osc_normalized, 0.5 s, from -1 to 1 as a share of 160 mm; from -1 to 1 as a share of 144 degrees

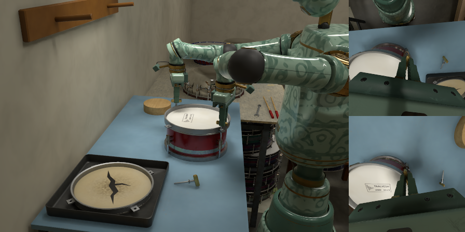R 558 -93 160, -1 0 -100, 23 -97 0, 7. L 362 108 159, -2 0 -100, 32 95 -1, 7. Base. Camera 394 1237 649, 12 -91 -39, -99 -14 2

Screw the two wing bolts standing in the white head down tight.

[-0.004, -0.003, -0.008, -0.007, 0.001, -0.444, 1.00, 0.003, -0.001, 0.005, -0.005, -0.009, -0.441, 0.99, 0.000, 0.000, 0.000]
